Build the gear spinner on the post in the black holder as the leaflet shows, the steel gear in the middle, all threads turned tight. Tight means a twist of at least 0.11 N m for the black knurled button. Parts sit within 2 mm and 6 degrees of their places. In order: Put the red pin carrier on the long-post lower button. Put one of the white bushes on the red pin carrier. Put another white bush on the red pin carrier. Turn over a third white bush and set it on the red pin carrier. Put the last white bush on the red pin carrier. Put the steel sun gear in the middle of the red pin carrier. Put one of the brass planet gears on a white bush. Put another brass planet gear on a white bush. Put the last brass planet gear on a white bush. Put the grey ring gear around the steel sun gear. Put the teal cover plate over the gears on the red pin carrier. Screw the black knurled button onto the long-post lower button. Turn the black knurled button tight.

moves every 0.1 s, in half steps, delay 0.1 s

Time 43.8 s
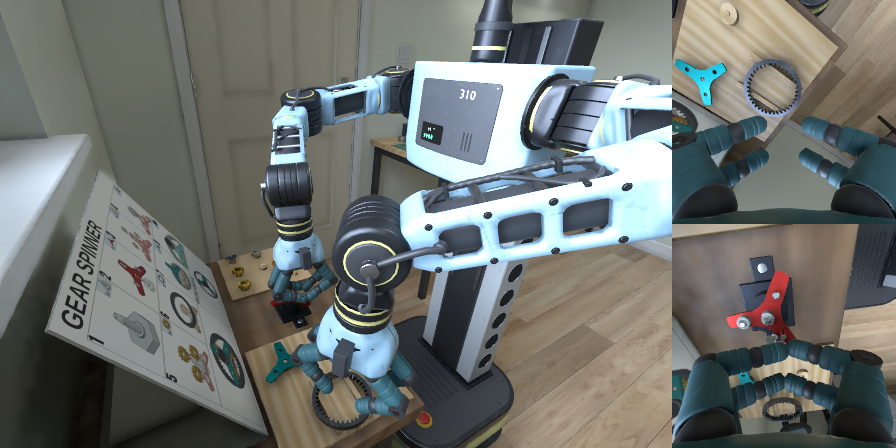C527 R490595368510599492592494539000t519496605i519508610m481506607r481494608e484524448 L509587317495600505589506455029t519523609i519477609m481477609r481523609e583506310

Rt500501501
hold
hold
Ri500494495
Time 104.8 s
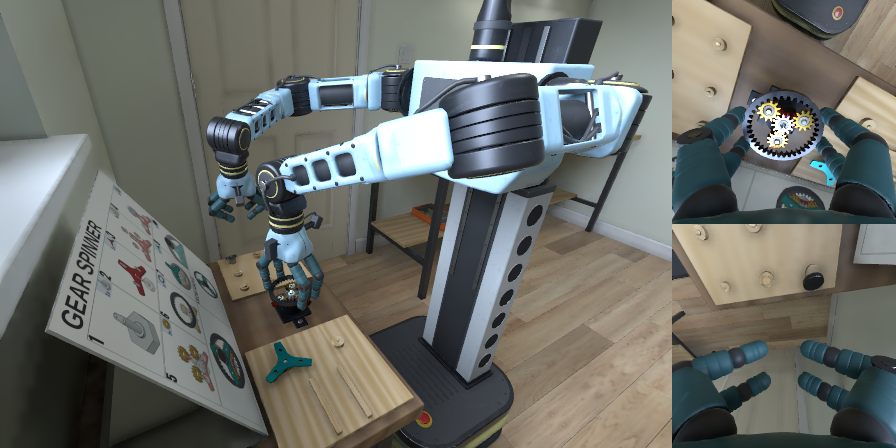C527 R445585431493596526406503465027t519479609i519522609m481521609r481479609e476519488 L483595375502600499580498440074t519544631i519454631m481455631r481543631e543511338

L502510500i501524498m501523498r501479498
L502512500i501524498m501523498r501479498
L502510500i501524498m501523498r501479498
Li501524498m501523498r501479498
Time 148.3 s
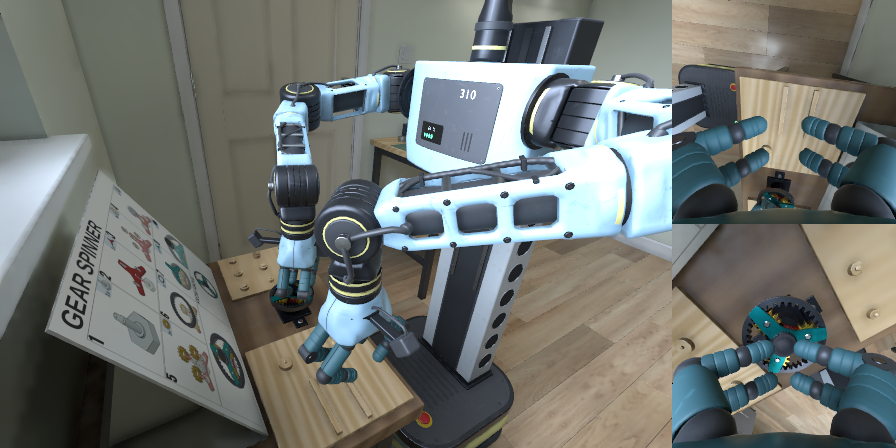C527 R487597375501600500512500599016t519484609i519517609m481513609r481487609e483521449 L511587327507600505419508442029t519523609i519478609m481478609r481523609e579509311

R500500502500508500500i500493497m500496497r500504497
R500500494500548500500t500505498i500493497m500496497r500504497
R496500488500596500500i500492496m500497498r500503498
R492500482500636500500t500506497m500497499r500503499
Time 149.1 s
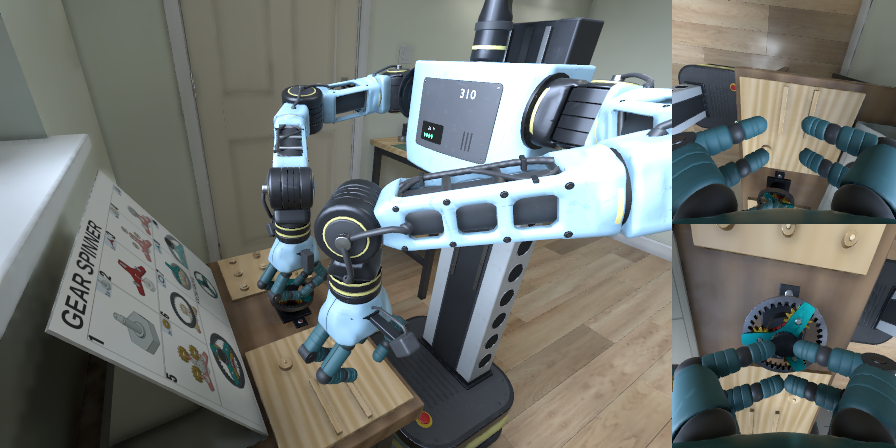C527 R485597372500600500585500552015t519485609i519516609m481507605r481492605e484522446 L511587327507600505419508442029t519523609i519478609m481478609r481523609e579509311

R472502498500668500500e504504496
R472500504498668500500e498504504
R474500510498668500500e496506506
R476502516500668502500e494502514
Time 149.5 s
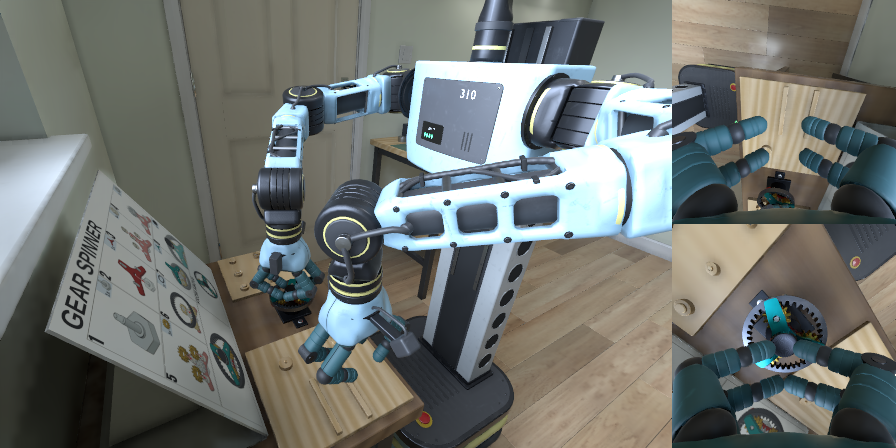C527 R481597372500600500595500468015t519485609i519516609m481507605r481492605e485523446 L511587327507600505419508442029t519523609i519478609m481478609r481523609e579509311

R480502520500668502500e492500518
R484502524500668500500e490500518
R488502528500668500500
R494502528500668500500
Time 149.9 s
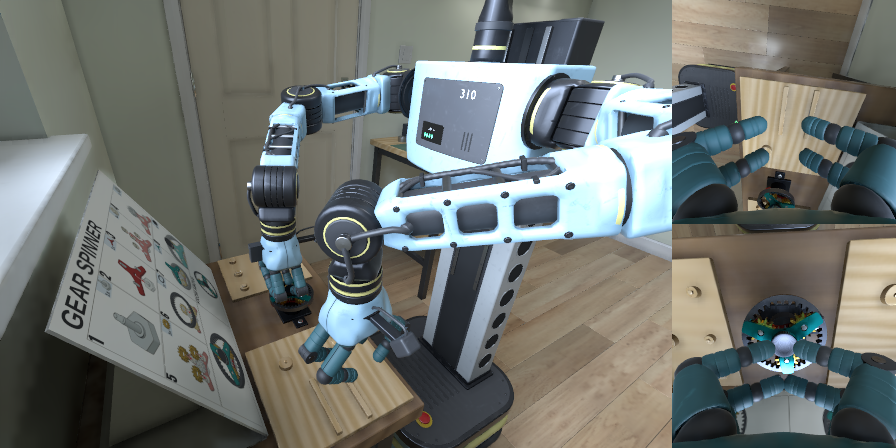C527 R479597375500600500525500403015t519485609i519516609m481507605r481492605e483523449 L511587327507600505419508442029t519523609i519478609m481478609r481523609e579509311

R500502530500668500500
R506502528500668500500e490502520
R512502526500668500500e490496522
R516502522500668500500
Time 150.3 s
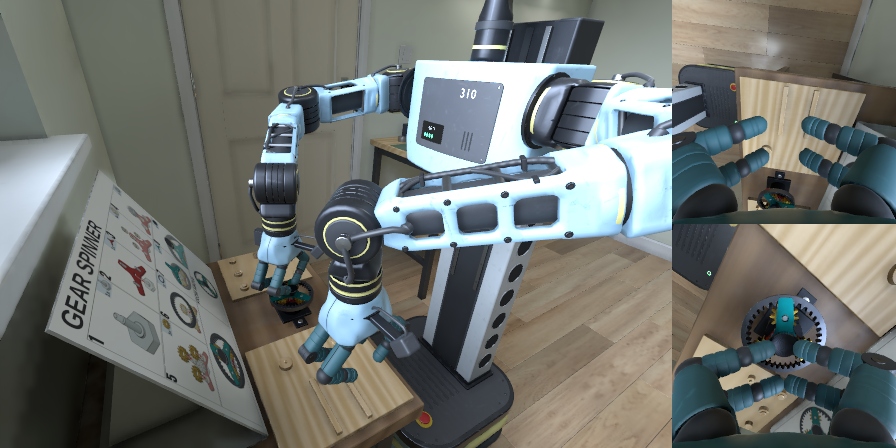C527 R479597378500600500441500419015t519485609i519516609m481507605r481492605e481523453 L511587327507600505419508442029t519523609i519478609m481478609r481523609e579509311

R520502518500668500500
R522502514502668500500
R524502510502668500500e500504504
R524502504500668500500e502504496
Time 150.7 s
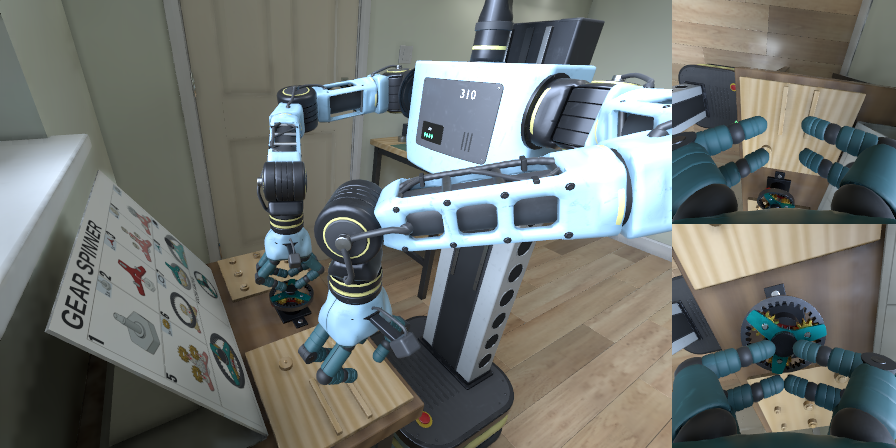C527 R482597380500600500401500483015t519485609i519516609m481507605r481492605e480523455 L511587327507600505419508442029t519523609i519478609m481478609r481523609e579509311

R524502498500668500500e504506492
R522502492500668500500e506508490
R520502488500660500500e508508486
R514502490500620500500e508508486
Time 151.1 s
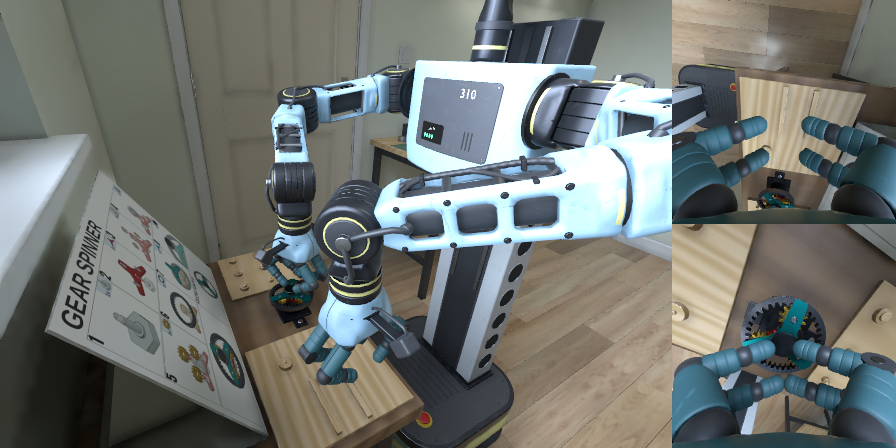C527 R486597379500600500424500565015t519485609i519516609m481507605r481492605e481524454 L511587327507600505419508442029t519523609i519478609m481478609r481523609e579509311

hold
hold
hold
hold
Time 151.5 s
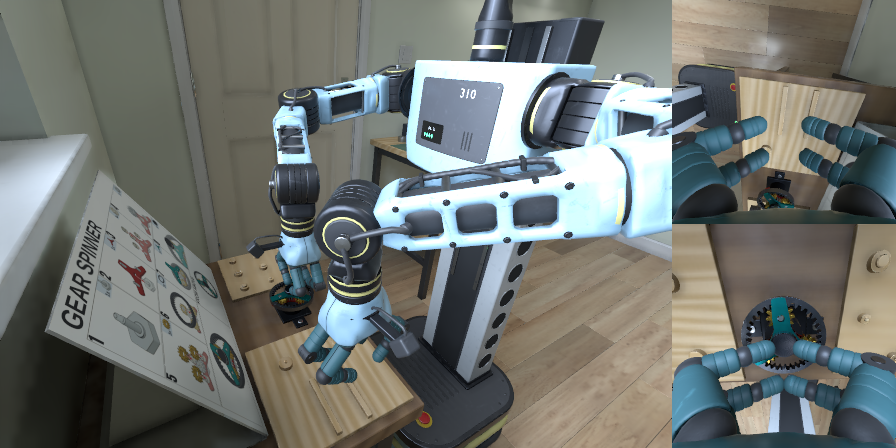C527 R487597378500600500456500590015t519485609i519516609m481507605r481492605e482524452 L511587327507600505419508442029t519523609i519478609m481478609r481523609e579509311

hold
R500498502500500500500
hold
hold
hold
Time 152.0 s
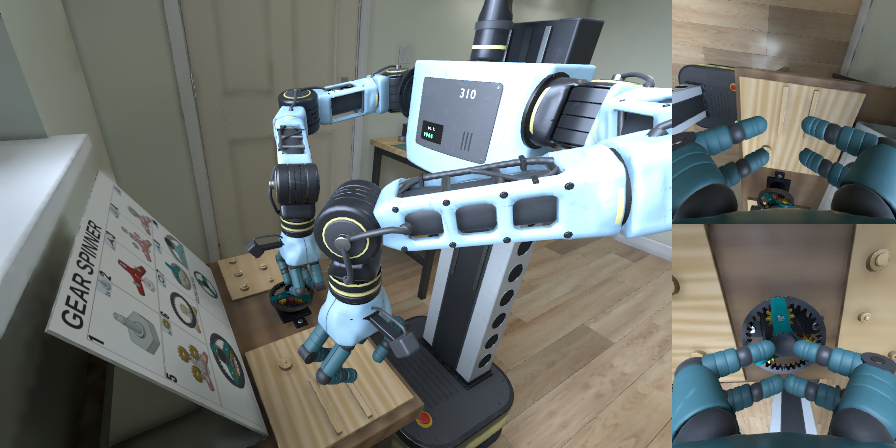C527 R487597378500600500456500590015t519485609i519516609m481507605r481492605e482524452 L511587327507600505419508442029t519523609i519478609m481478609r481523609e579509311

R500500504500498500500t500505497i500492496
R500502506500488500500t500502499i500497498
R496502512500450500500t500499500i500501500m500501500r500499500
R492502516500406500500t500497500i500503500m500503500r500497500
R486502518500370498500t500495500i500506500m500505500r500495500e494494512
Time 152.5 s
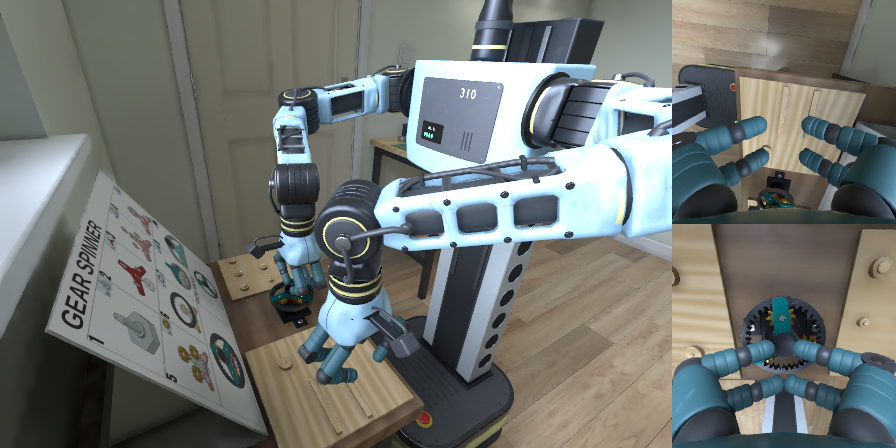C527 R487597378500600500445500584015t519484609i519516609m481508605r481492605e482524453 L511587327507600505419508442029t519523609i519478609m481478609r481523609e579509311

R482500516500352498500t500495500i500504500e494490512
R476498512500344500500m500503500
R476498508500342500500t500501500m500506501r500495501
R476498502500342500500t500501500m500506502r500494502
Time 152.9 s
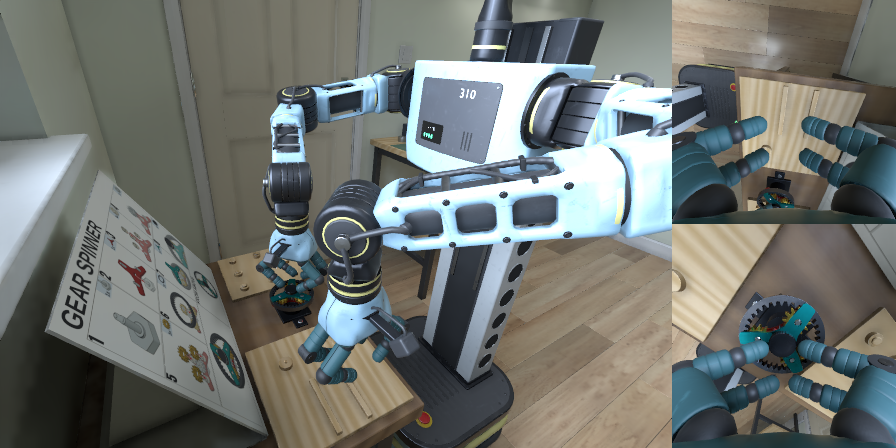C527 R484598380500600500403500523025t519479609i519520609m481512605r481488605e481523454 L511587327507600505419508442029t519523609i519478609m481478609r481523609e579509311

R476500498500342500500m500506503r500494503e502494492
R478500492500342500500
R480498488500340500500
R484498482500342500500i500499500r500499501
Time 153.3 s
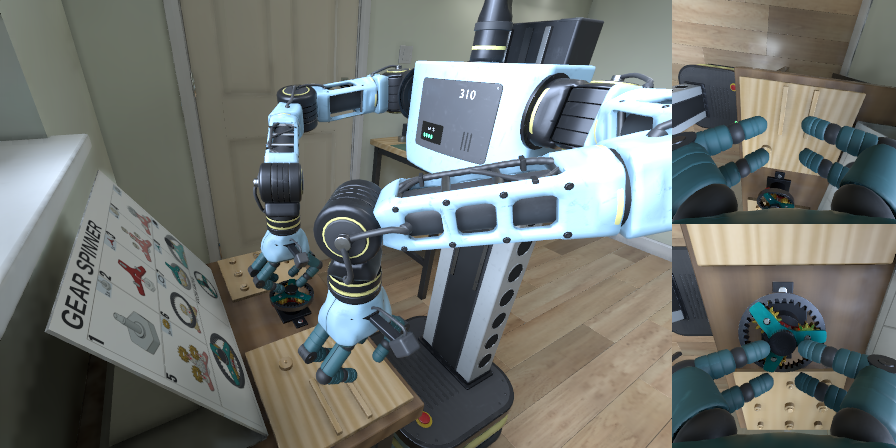C527 R480598380500600500418500443024t519480609i519520609m481518608r481482608e481523454 L511587327507600505419508442029t519523609i519478609m481478609r481523609e579509311

R488498480500342500500r500499501e512500476
R494500478498342500500e512500474
R500498478498340500500e512498476
R504498478498340500500e512502476
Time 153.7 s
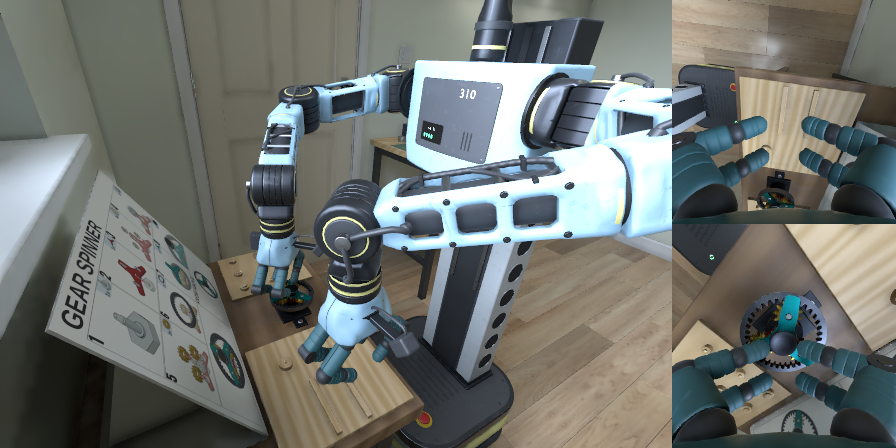C527 R478598376500600500488500401023t519480609i519519609m481519609r481481609e482523451 L511587327507600505419508442029t519523609i519478609m481478609r481523609e579509311

R510498478500340500500e514502476
R512498480500342502500e514502476
R518498484500342502500e512502480
R522498488498342500500e508500488
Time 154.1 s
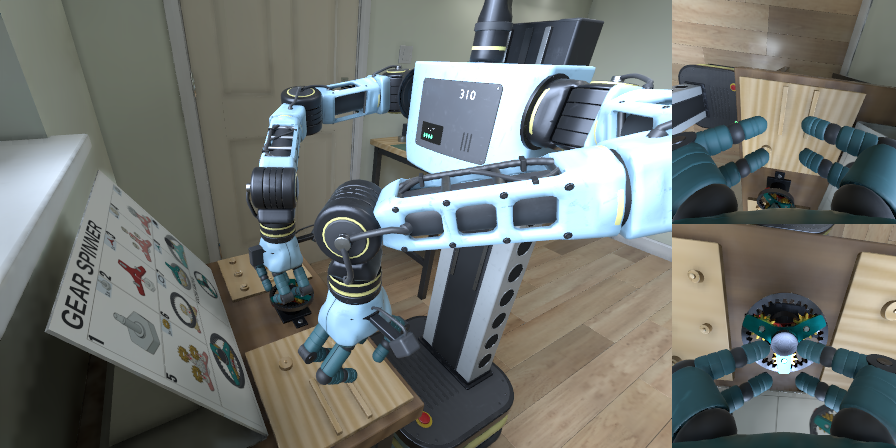C527 R479598373500600500566500425023t519480609i519519609m481519609r481481609e484523447 L511587327507600505419508442029t519523609i519478609m481478609r481523609e579509311

R524500492500342500500e508500488
R526500498500342500500e504500494
R526500502500342500500e502498498
R526500508500342500500e498498504
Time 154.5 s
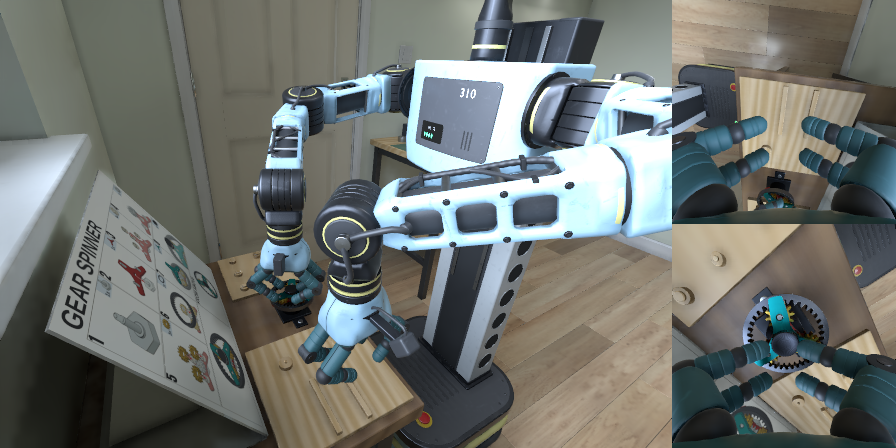C527 R483598371500600500600500499023t519480609i519519609m481519609r481481609e485523445 L511587327507600505419508442029t519523609i519478609m481478609r481523609e579509311

R522498512500348500500e496498506
R516498512500388500500
R508498508500434500500
hold
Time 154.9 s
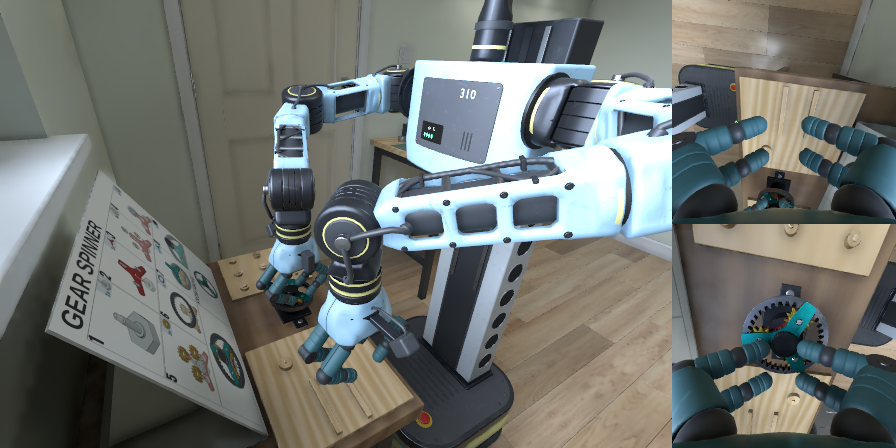C527 R486598372500600500575500566023t519480609i519519609m481519609r481481609e484522446 L511587327507600505419509442029t519523609i519478609m481478609r481523609e579509311

hold
hold
hold
Rt500505500i500495500m500496500r500505500
hold
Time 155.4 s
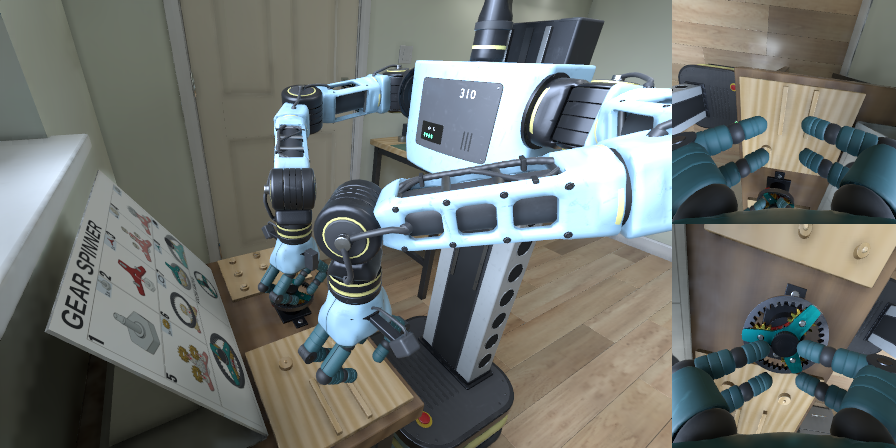C527 R486598372500600500570500572023t519480609i519519609m481519609r481481609e484522447 L511587327507600505419508442029t519523609i519478609m481478609r481523609e579509311

Rt500505500i500497500m500496500r500505500
Rt500499500i500501500m500496501r500505500
Rt500499500m500496501r500505500
Rm500495500r500504500
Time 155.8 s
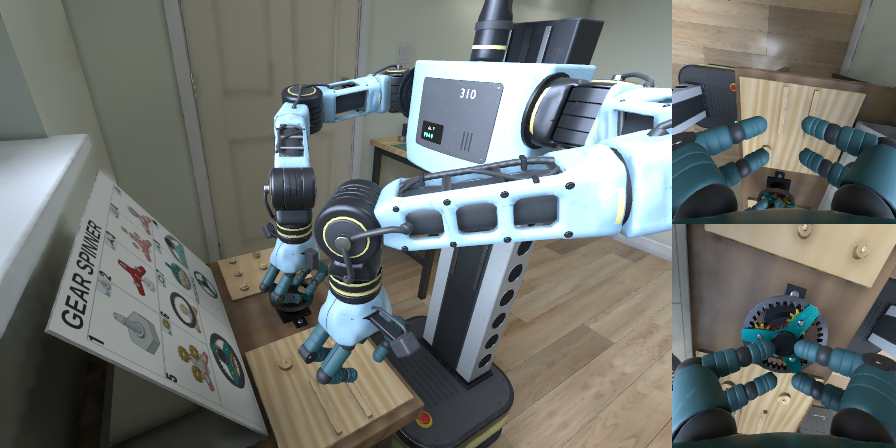C527 R486597373500600500570500571016t519485609i519517609m481514609r481486609e484522446 L511587327507600505419508442029t519523609i519478609m481478609r481523609e579509311

Rt500502499i500497499m500499499r500501499
Rt500505497i500493496m500496496r500504496
Rt500506497i500491496m500495496r500505496
hold
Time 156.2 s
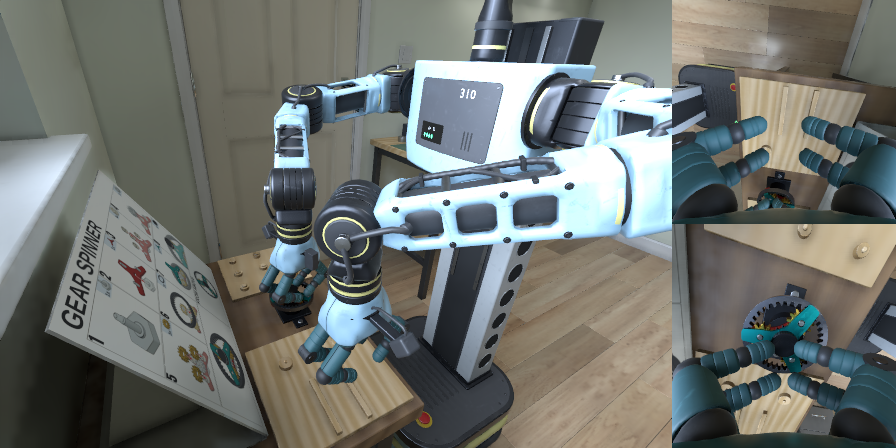C527 R486598373500600500570500571015t519485608i519516608m481511608r481490608e484522446 L511587327507600505419508442029t519523609i519478609m481478609r481523609e579509311

R500500502500506500500t500506497i500491495m500497498r500503498
R496500498498544500500i500490495m500497499r500503499
R490500494498588500500t500507496i500490494m500497498r500503498
R482500494498624500500e504504494
